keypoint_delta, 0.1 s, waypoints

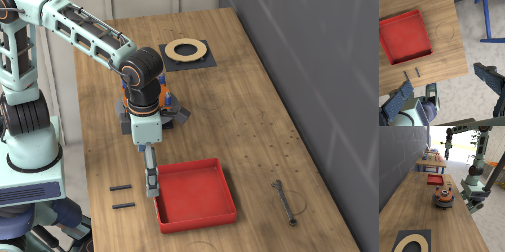R -100 970 1035, 0 100 0, 19 0 -98, 138. Base. Camera 1231, 0 63 78, 100 1 0

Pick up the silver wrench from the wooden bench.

R524504510515500489485500511
